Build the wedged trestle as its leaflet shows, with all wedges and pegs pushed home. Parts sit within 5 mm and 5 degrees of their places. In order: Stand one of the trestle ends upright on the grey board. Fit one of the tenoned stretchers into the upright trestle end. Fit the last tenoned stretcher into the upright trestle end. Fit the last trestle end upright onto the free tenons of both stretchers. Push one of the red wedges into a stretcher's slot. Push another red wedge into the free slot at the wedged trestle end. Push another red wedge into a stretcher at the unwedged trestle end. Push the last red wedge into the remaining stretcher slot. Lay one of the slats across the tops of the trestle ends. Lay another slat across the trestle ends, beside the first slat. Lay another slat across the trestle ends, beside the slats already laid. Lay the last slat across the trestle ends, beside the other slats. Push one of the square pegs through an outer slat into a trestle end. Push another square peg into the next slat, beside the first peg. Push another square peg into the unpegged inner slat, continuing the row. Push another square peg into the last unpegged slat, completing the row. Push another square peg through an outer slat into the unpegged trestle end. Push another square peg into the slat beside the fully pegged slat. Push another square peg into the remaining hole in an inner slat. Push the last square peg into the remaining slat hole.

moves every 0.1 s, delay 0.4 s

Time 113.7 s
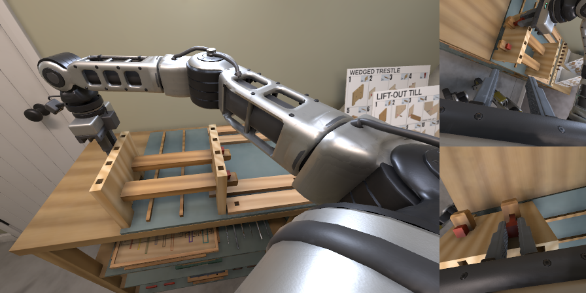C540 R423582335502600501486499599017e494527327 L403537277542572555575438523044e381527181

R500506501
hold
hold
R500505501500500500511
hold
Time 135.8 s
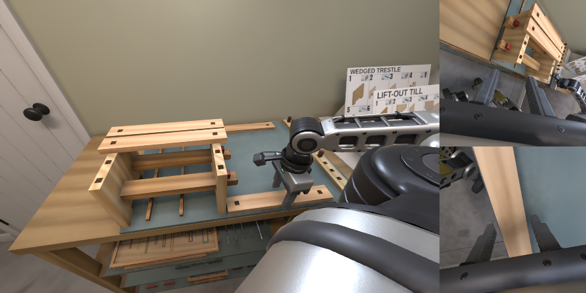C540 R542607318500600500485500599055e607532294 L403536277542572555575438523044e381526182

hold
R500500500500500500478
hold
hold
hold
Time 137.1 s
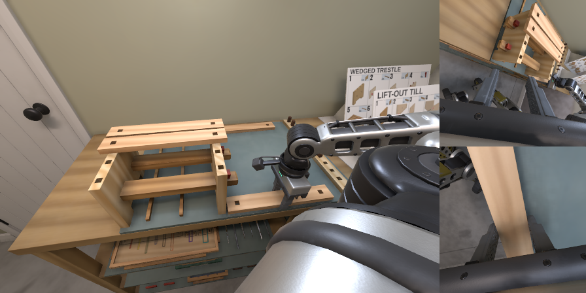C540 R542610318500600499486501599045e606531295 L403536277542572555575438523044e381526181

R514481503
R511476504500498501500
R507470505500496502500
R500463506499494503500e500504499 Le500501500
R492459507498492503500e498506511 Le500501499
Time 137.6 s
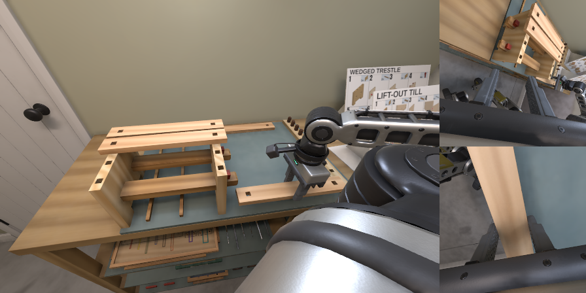C540 R550600319500600499486501599045e610531282 L403536277542572555575438523044e381526181

R481458506498490504500e496505526
R471461503498489505500
R467472501498492504500
R467484499499495502500
R468492499
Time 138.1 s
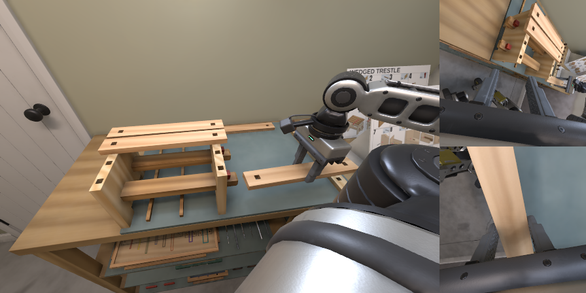C540 R552582322496600498478501597045e611532279 L403536277542572555575438523044e381527181

R468495499
R463494498500501500500
R457492498500503499500
R451491498501505498500
R448490498501506498500
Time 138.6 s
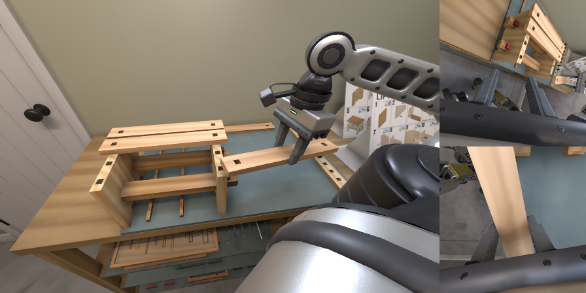C540 R534569322492600495465502594045e603532302 L403537277542572555575439523044e381527181

R448489497501506497500
R448488497501506497500
R447488498502506498500e435492529
R447489498502506498500e439489521
R447490497501505498500e441484513
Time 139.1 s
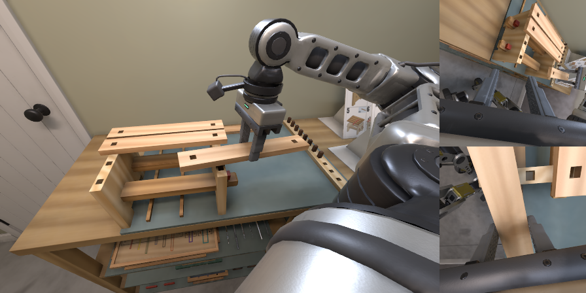C540 R509565321495600496473502596045e577531330 L403537277542572555575439523044e381527181

R447494497501504499500e445481506
R450504498501503499500e450489502
R455512498501502500500e457499500
R473512498e475501499
R491507499500500500500e493502500
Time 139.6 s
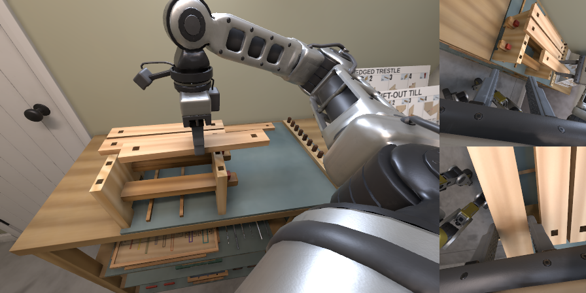C540 R480559320500600499483501599045e543524340 L403536277542572555575439523044e381526181

hold
hold
hold
R501510500500500501500
R501519501
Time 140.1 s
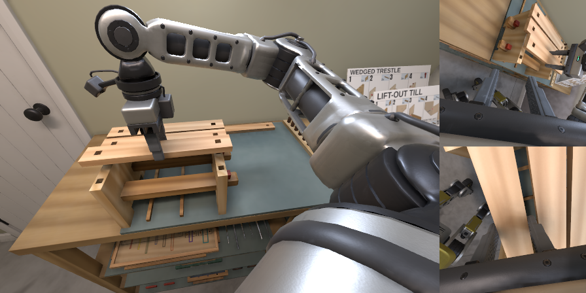C540 R464563319501600500486500599045e531524340 L403536277542572555575438523044e381526181

R501516501
R501508500500500500510
R500503499500500500507
hold
hold
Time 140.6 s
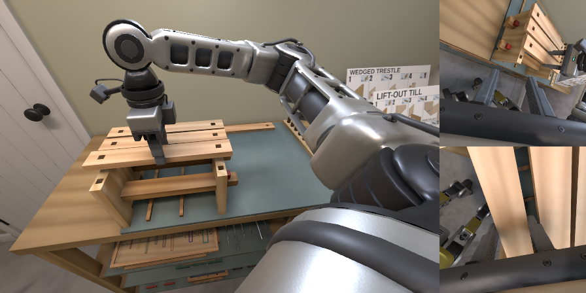C540 R465567319500600500486500599045e532526340 L403536277542572555575438523044e381526181

R500500500501500500500
R500498500504500501500
R500495500508500501500
R500494500510499501500
R500495501510499501500
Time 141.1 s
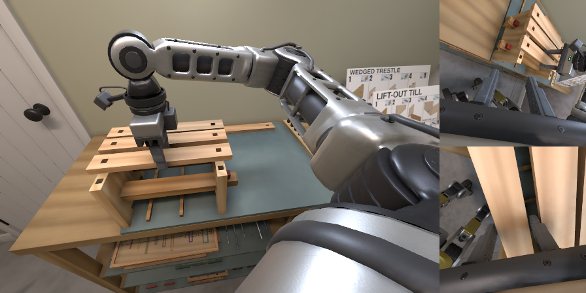C540 R465569319500600500486500599052e532527340 L403536277542572555575438523044e381526181

R499496506508500501500
R499498509506500501500
R499499508
R499500505501500500500
hold
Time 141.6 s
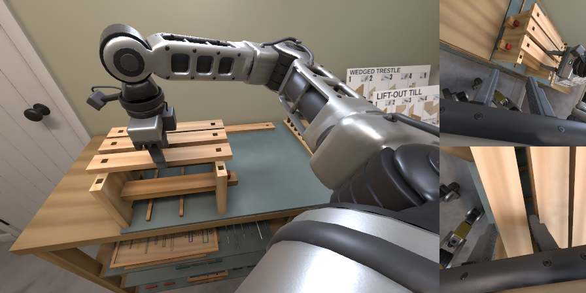C540 R465567319498599514485486598052e531524340 L403536277542572555575438523044e381526181

hold
hold
R501494499
R502487500
R508480511e511489499
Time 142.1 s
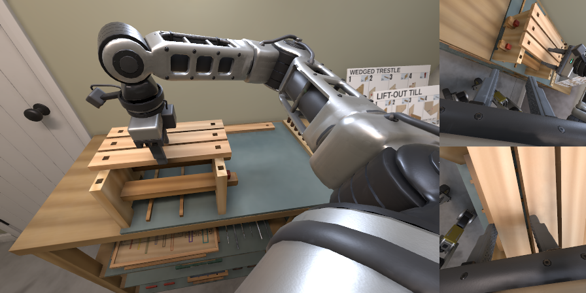C540 R464567322497598519486481597052e531524340 L403536277542572555575438523044e381526181

R515478526e524483498
R521484538499500500500e533491499
R525493544498500500500e534501499
R526500547498500500500e533506498
R526503548498500500500
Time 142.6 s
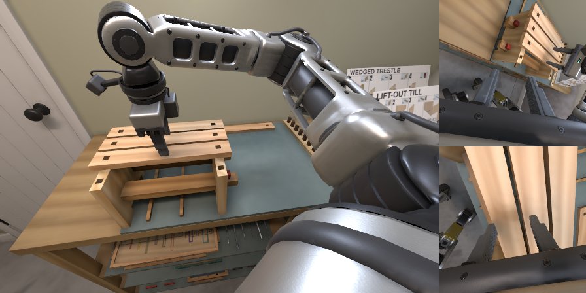C540 R468559327497598519486481597052e536519340 L403536277542572555575438523044e381526181

R527505547
R527506546499500499500
R526509546499500499500
R526512546
R527517544500500500500
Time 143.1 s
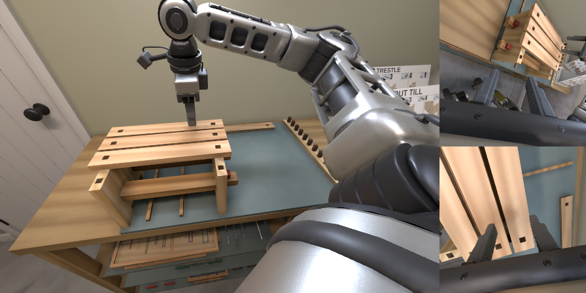C540 R482558352497599515486485598052e553522338 L403536277542572555575438523044e381526181

R527522541e512506497
R527526538500500500500
R527528537500500500503
R527531536
R527532535500500500500
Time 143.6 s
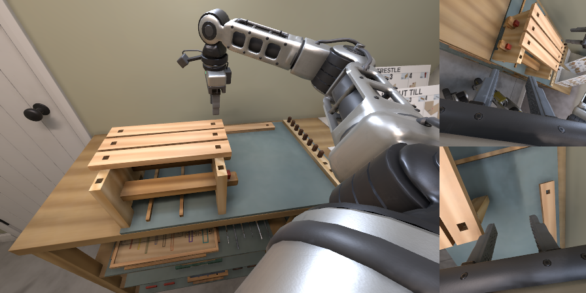C540 R496566376498599513485487598052e560526337 L403536277542572555575438523044e381526181

R526532535
R525533534499500500500
R524534533
R523536531
R519539527
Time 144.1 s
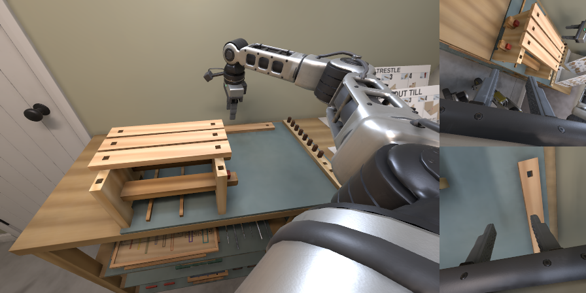C540 R511583396498599512485488598055e561532337 L403536277542572555575438523044e381526181

R515539522500500499500
R507526512
R500510504
hold
R499500500
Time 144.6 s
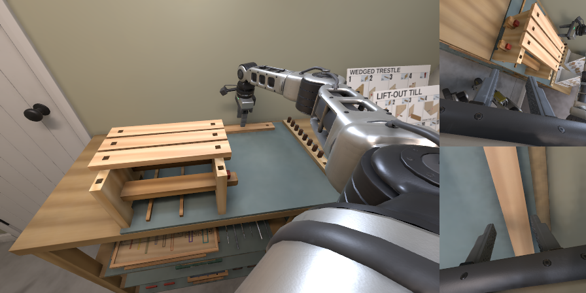C540 R522602411498599510485489598055e554538339 L403536277542572555575439523044e381526181

hold
hold
R500509499500501500500
R500516499
R499514499
R499506499
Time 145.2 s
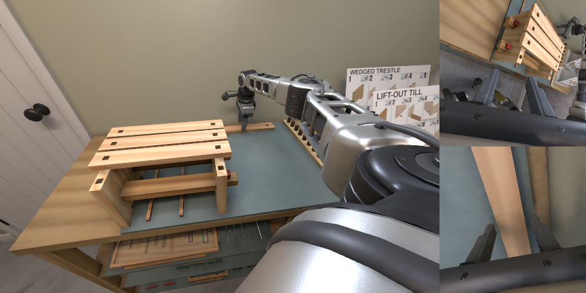C540 R523606413499599510485490598055e548542340 L403536277542572555575438523044e381526181

R499502500
hold
hold
R500500500500500500478
hold
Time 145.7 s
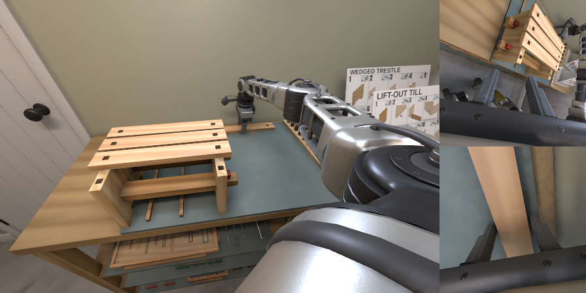C540 R523611412499599510486490598055e547544339 L403536277542572555575438523044e381526181

hold
hold
R500498499
R499487497e509489500
R497473495
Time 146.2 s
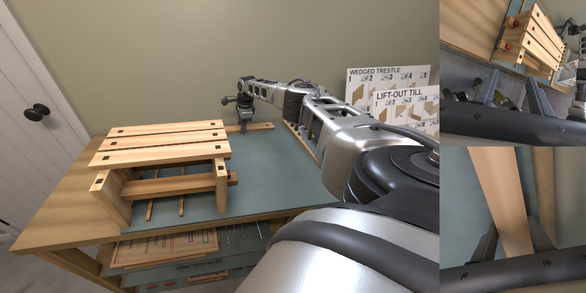C540 R523612412499599510486490598046e547544339 L403536277542572555575438523044e381526181

R492463486
R486459477500500501500
R482459471
R480462469
R478464467
R478465466
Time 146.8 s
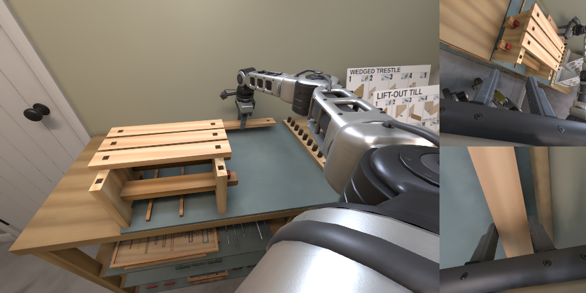C540 R520600408499599511486489598046e557536338 L403536277542572555575438523044e381526181

R478465465
R477466465e503489498
R476468464e498487500
R475470463
R476473461
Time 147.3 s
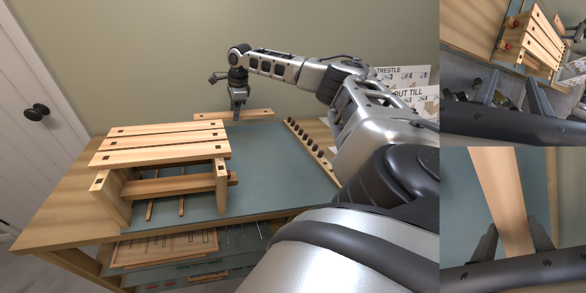C540 R509579391498599511486488598046e564530336 L403536277542572555575438523044e381526181

R476476458
R477482455
R477487453
R478491453499500500500
R478493452e485490503
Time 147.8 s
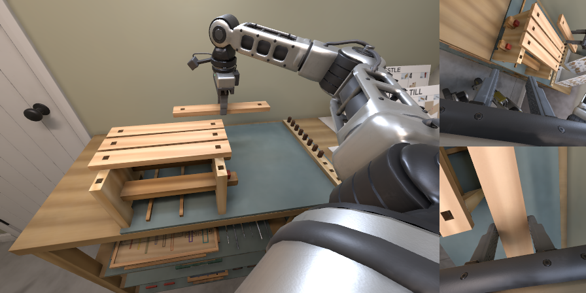C540 R498565373498599512486488598046e563526336 L403536277542572555575438523044e381526181

R478494452
R478494452
R477496452
R477497452499500499500
R477499452
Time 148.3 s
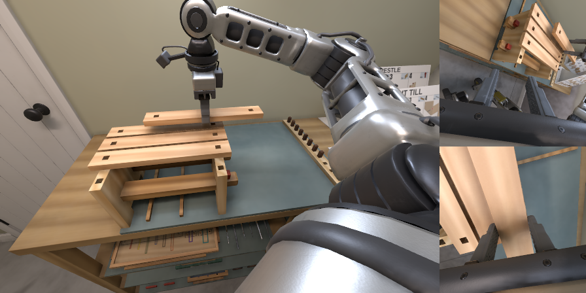C540 R485558345498599511487488598046e555521338 L403536277542572555575438523044e381526181

R478502453e464490499
R479511456e466493498
R482519461
R489516477
R496507493
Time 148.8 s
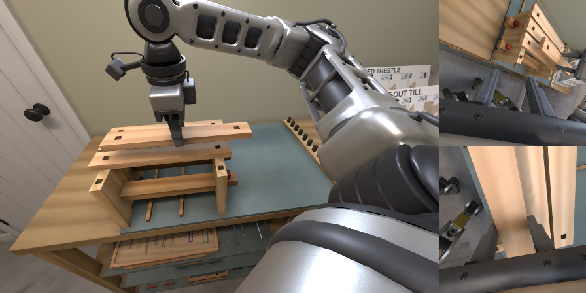C540 R474556321499599511486489598046e541518339 L403536277542572555575438523044e381526181

R500502500
hold
hold
hold
R500509501501499501500
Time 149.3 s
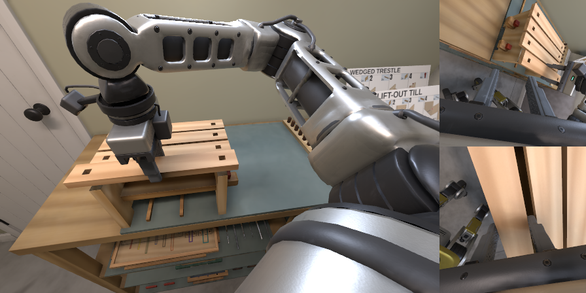C540 R466563305499599510486489598046e527517338 L403536277542572555575438523044e381526181

R500518501
R500516501
R499508500500500500510
R500502500500500500507
hold
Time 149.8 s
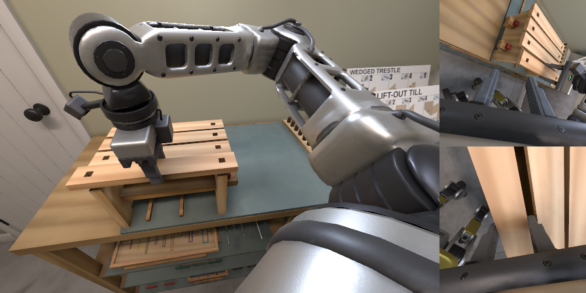C540 R466566306498599511486489598046e528518339 L403536277542572555575438523044e381526181

hold
R500499500
R500496500502500500500
R500493501505500500500
R499494505506500501500
R499497508505500501500
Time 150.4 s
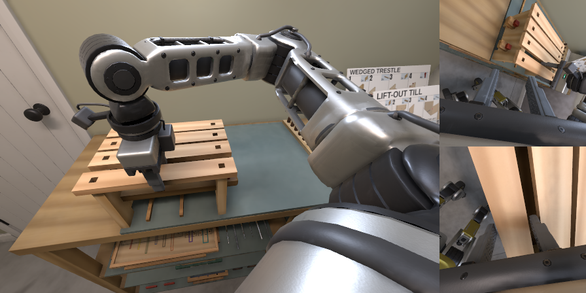C540 R466569306498599511485489598053e528520339 L403536277542572555575438523044e381526181

R499499508503500500500
R499500505
hold
R500500501
hold
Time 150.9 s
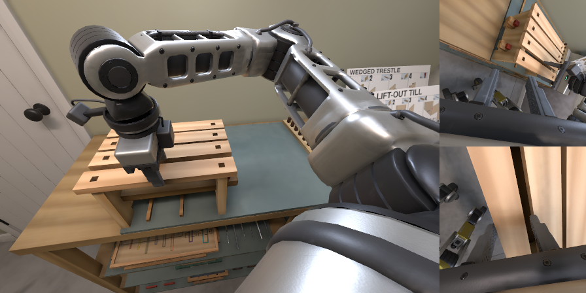C540 R466566308497598519486481597053e527518339 L403536277542572555575438523044e381526181

hold
R503488499500501500500
R509478500500504501500
R525478508499510501500
R542485516498515501500e547497501
R550493521498518502500e559503499
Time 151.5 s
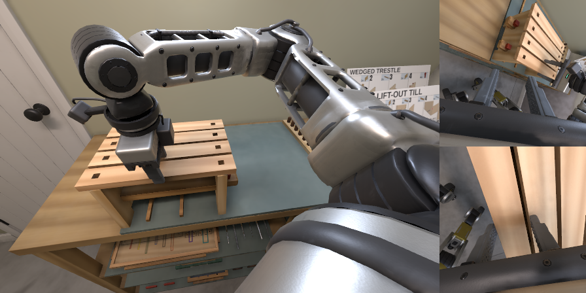C540 R466566309497598519486481597053e527518339 L403536277542572555575438523044e381526181

R552500521498518501497
R551505521498517501500
R551507521498517501493
R551509521498518501500
R551511521498517501495
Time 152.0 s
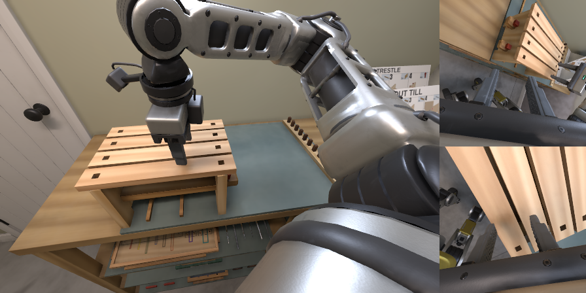C540 R485558316499598517510483598053e552517338 L403536277542572555575438523044e381526181

R550514521498517501500
R549516521498517500494
R548518522499517500500
R547519522499517501495
R548518522498516501500e528515461
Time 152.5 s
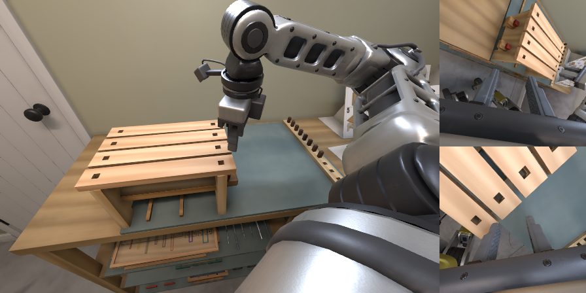C540 R513563327501599513541488590041e584529324 L403536277543572555575438523044e381526181

R548516522498516501495e522514465
R548516522499517501500
R549515522499517501500
R549515521499517501500
R548516521499517501500e508505480
